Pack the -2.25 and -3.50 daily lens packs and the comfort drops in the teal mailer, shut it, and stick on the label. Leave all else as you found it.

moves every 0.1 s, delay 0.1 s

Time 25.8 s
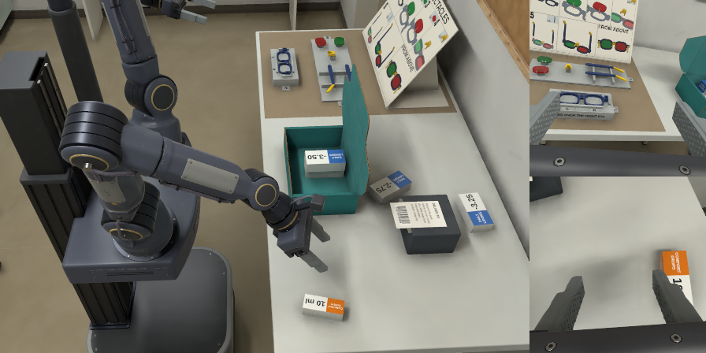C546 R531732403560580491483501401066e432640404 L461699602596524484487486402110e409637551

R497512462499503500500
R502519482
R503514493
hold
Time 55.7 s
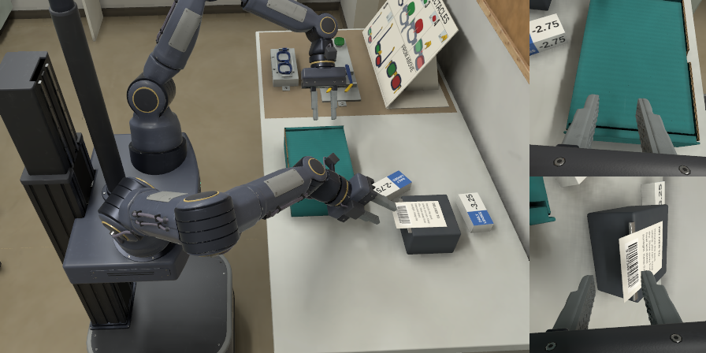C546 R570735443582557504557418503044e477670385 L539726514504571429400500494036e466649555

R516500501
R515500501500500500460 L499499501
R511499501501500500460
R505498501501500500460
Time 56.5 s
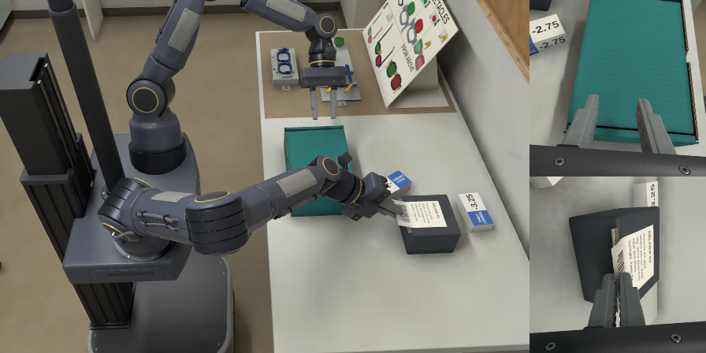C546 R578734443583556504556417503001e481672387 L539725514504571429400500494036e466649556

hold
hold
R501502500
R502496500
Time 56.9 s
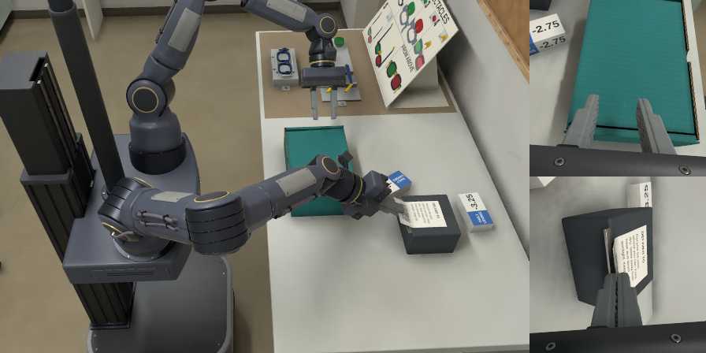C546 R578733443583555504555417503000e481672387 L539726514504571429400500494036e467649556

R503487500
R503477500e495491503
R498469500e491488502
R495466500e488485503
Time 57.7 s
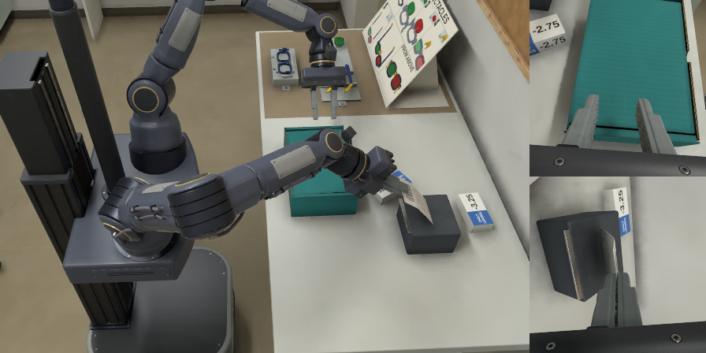C546 R574714448581558504558418502000e474661390 L539726514504571429400500494036e466649556

R464497538500499500500
R462499539500499501500
R461501536e503494514
R459502535500500500500e504495515
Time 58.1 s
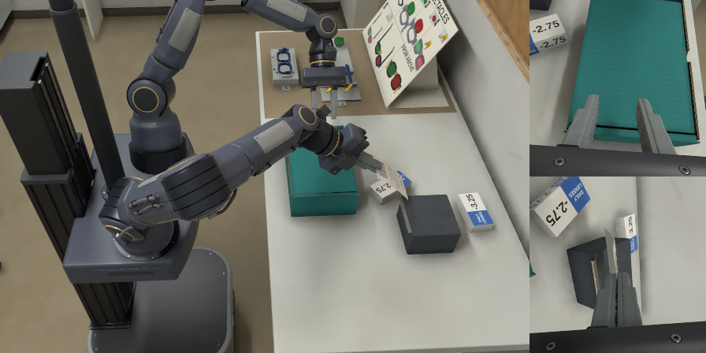C546 R560713463581558505558419503000e473657397 L539726514504571429400500494036e466649556

R458502534e505495517
R457501534500500499500
R459501533
R460501533
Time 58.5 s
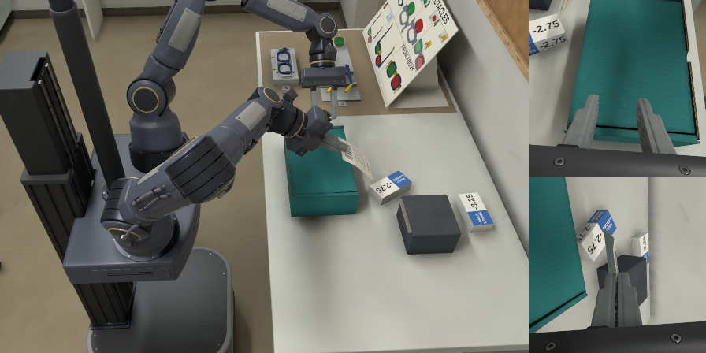C546 R542714478582557505557418503000e475654405 L539726514504571429400500494036e466649556

R467501528
R475502521
R487501511500501500500
R495500503
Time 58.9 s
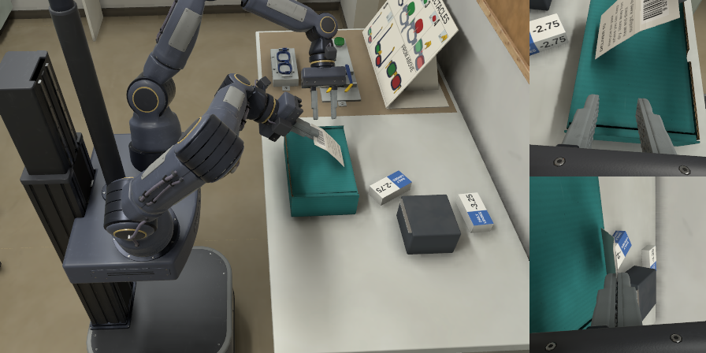C546 R530715489582557505557418503000e478653413 L539726514504571429400500494036e466649556

R498499500500500500500
R499499499
R499500499
R499506499
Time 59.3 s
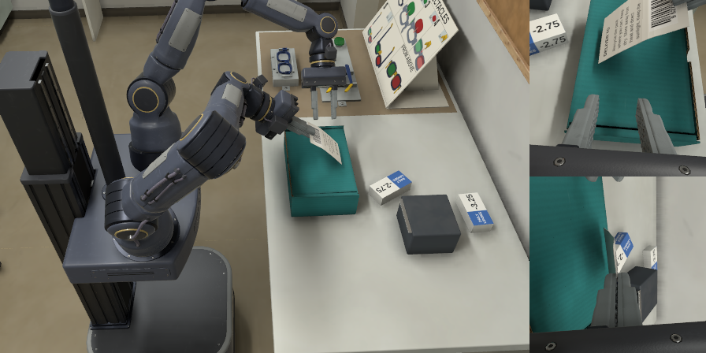C546 R529715489582557504557418503000e478653414 L539726514504571429400500494036e466649556

R499512499500499500500e509507501
R496519499
R493524498 L499500497
R491522499 L500500487
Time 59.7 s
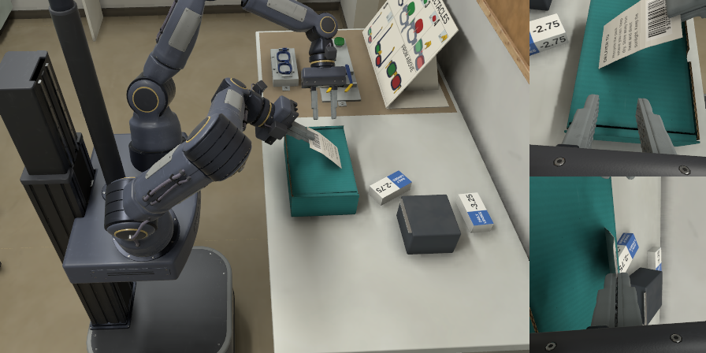C546 R528722489582557505557418503000e482656415 L539726514504571429400500494036e466649555

R491520499 L501500475
R493518499 L501502461
R494515499 L502503452500501499500
R495512499 L502506452
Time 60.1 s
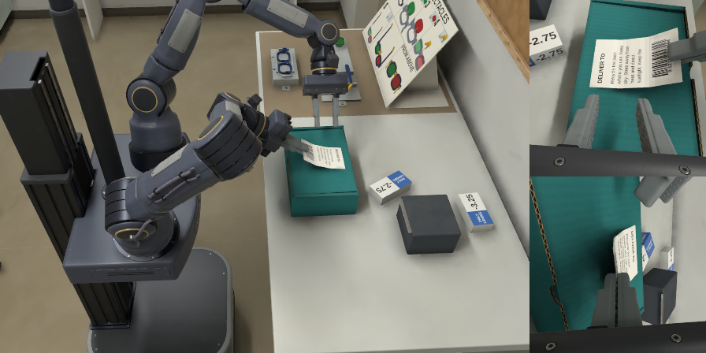C546 R525731488582557505557418503000e486659418 L540727501504571429400500494036e469649550

R496510499 L502510461
R497506500 L501517477
L499521492
L499516500
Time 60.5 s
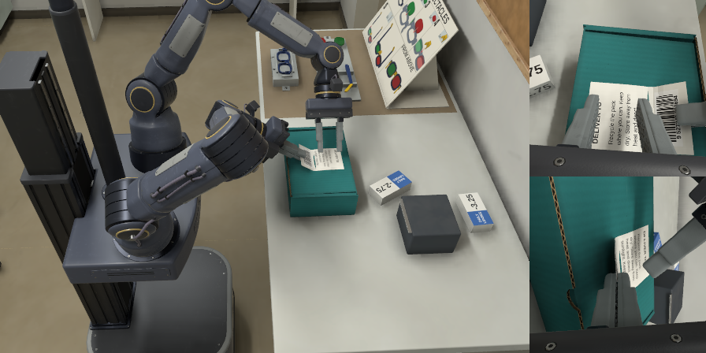C546 R525734488582557505556418503000e487660420 L541733487504571429400500495036e474652546

R498501500 L499508501
hold
L500504500
hold
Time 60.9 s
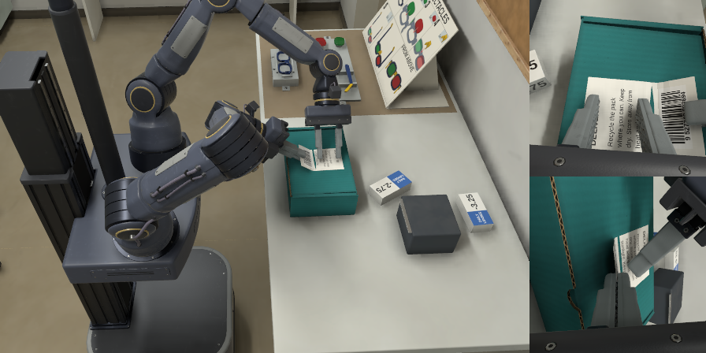C546 R524734488582556505556417503000e487660420 L541735487504570429400501495035e474652546

hold
R499500500500500500500
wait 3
R499500500500500500500
hold
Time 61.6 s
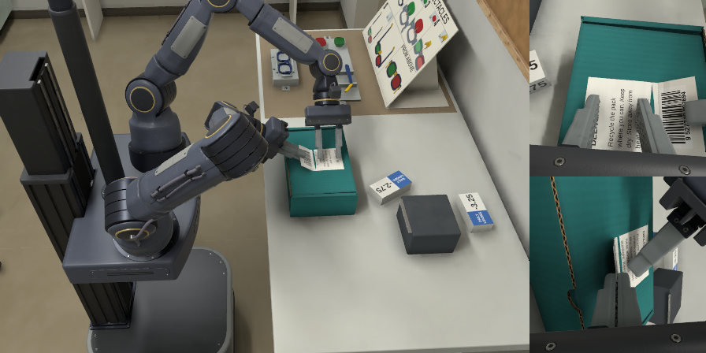C546 R525734488583556505556417503000e488660420 L541735487504570429400501495035e474652546

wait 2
R499500500500500501514
hold
R498501500500500502500 L499503501
hold
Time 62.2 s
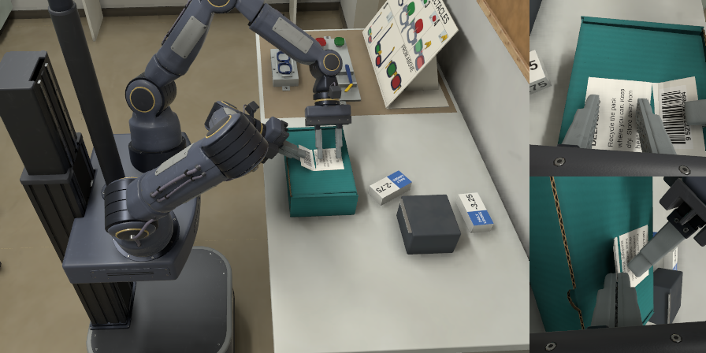C546 R525734488583556505556417503000e487660420 L541735487504570429400501495035e474652546

hold
hold
hold
R499499500
R499498500
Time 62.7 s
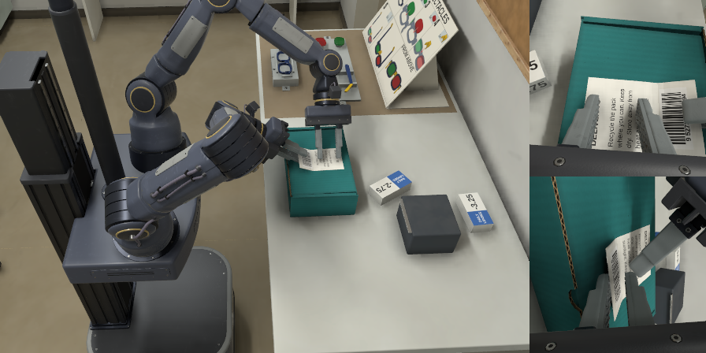C546 R524734488582557505557418503014e487660420 L541735487504570429400501495036e474652546

hold
R500497500
R500497500
R498497500
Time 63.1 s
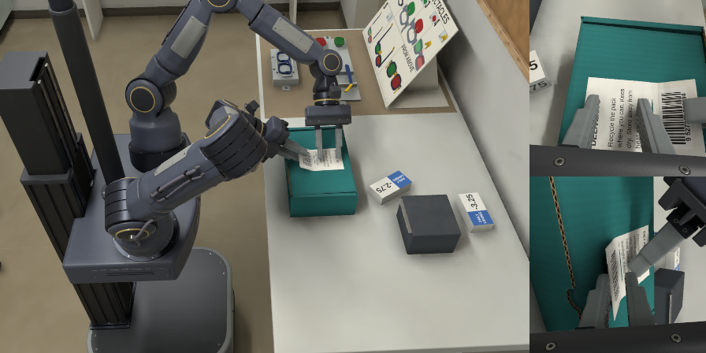C546 R525733488582557505557418503014e487659419 L541735487504570429400501495036e474652546

R493497499
R488497499 L499502501
R487497499 L499497501
R487496497500500500540 L498492501
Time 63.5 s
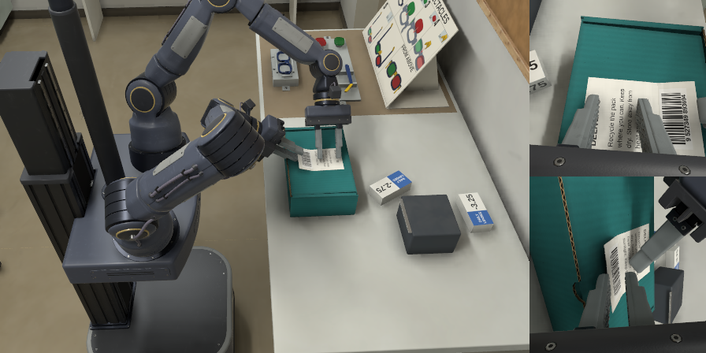C546 R521732488582557505557418503014e485658420 L541735488504570429400501495036e474652546

R488493489500500500540 L493490500
R489490480500500500540 L488493499
R492491474500500500540 L486499499
R494491470500500500540e472489470 L487504499
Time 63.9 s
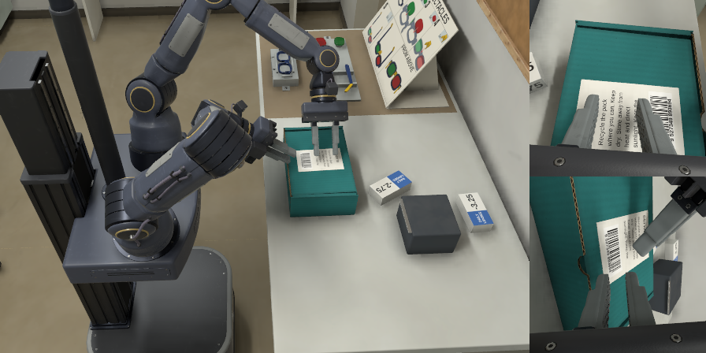C546 R516729481582557505557418503029e477653413 L537733487504571429400501495036e470650547

R496491467500500500540 L492508499
R497492466 L497508499
R498493465 L499506500
R498493466
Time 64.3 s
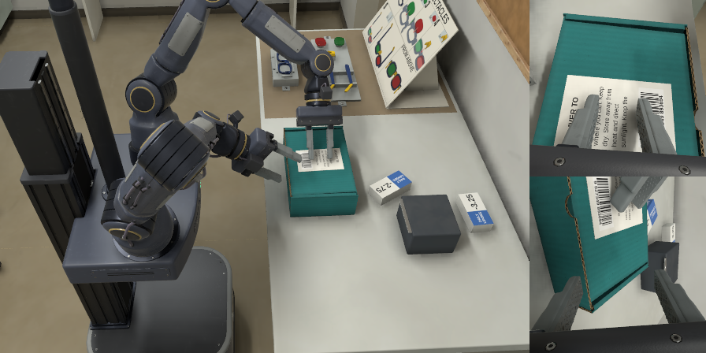C546 R515725464582557505557418503069e457646400 L535735487504570429400501495036e471650547

R499493468 L499503501
R499494472 L499501501
R498496481 L499496501
R498497489 L498492501
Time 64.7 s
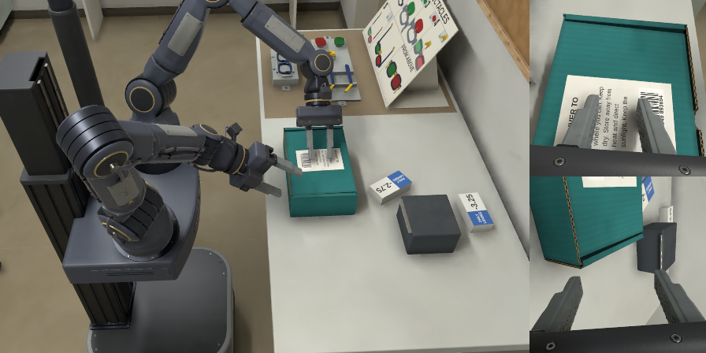C546 R515723454582557505557418503069e430639404 L535735487504571429400501495036e471650547

R499498495 L493490500
R499499498 L488494499
L486499499
L487504499
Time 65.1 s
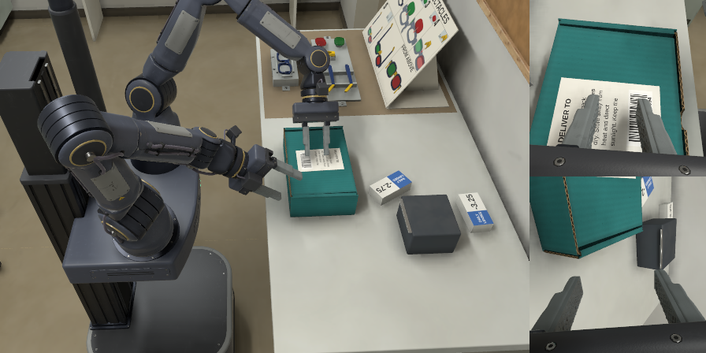C546 R515723452582557505557418503069e426639406 L531733487504571429400500495036e467647548

L492507500
L497508500
L499506500
L499503500
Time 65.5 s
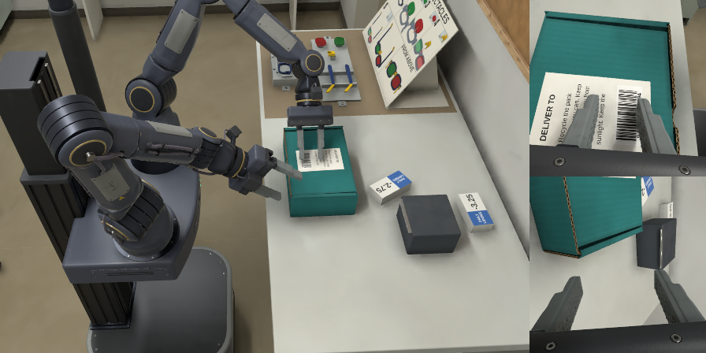C546 R515723453582557505557418503069e426639406 L530735487504571429400501495036e467648549

hold
R499500500
hold
hold
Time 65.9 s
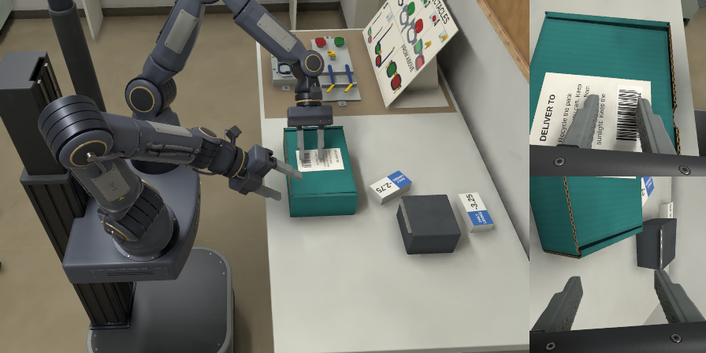C546 R515723453582557505557418503069e427639406 L530735487504570429400501495036e467648549

L499501500
L499495500
L499488500
L499480500
L498476502500500500534
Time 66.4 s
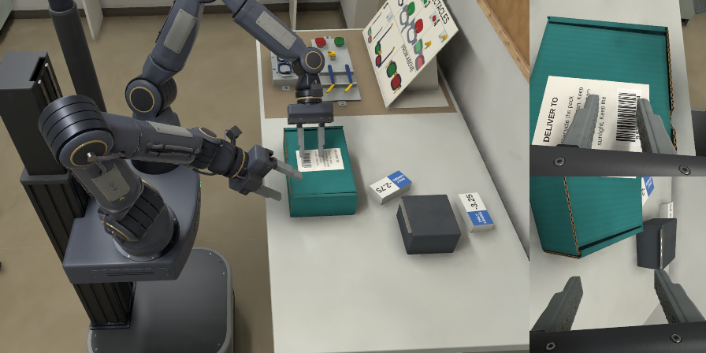C546 R515723453582557505557418503069e426639406 L529730487504571429400501495036e465646549

L494474511
L490474522
L486477534
L482480542
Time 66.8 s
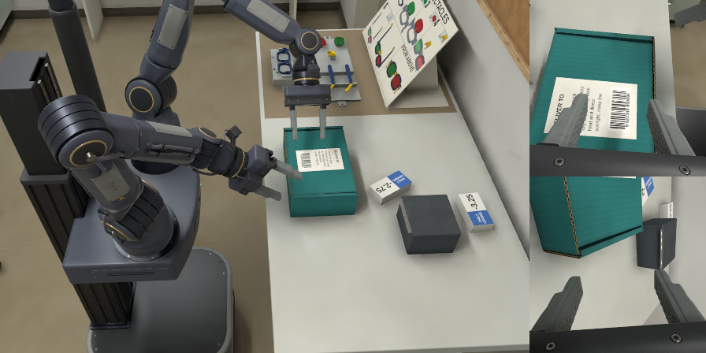C546 R515723453582557505557418503069e426639406 L526720496504571429400501495070e456643553

L480482544
L481483543
L483485539
L486488531
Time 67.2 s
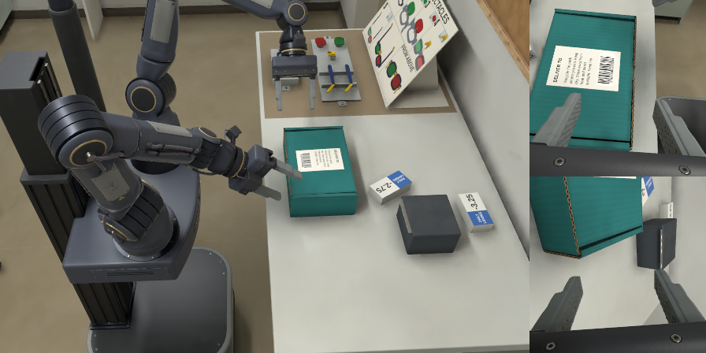C546 R515723453582557505557418503069e427639406 L518713514504570429400501495070e444641559

L492493518
L497497506
hold
hold
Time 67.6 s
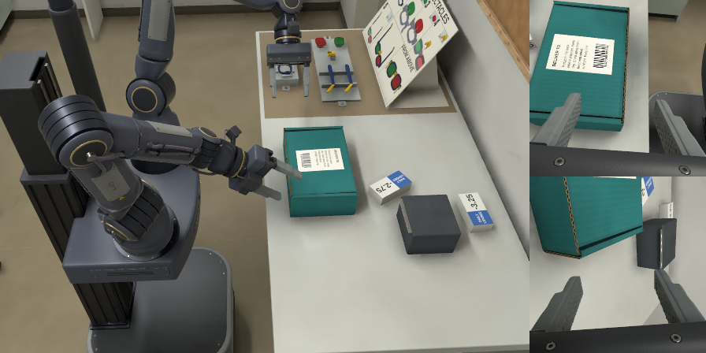C546 R515723453582557505557418503069e427639406 L516711519504571429400501495070e441640560

hold
hold
hold
L499500499
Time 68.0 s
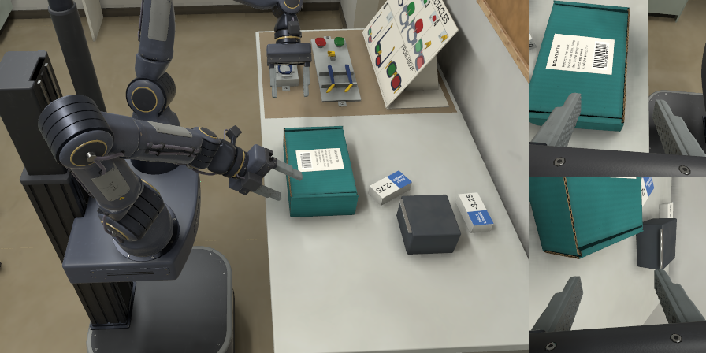C546 R515723453582557505557418503069e427639406 L517711519504571429400501495070e442640560

hold
L499499499
hold
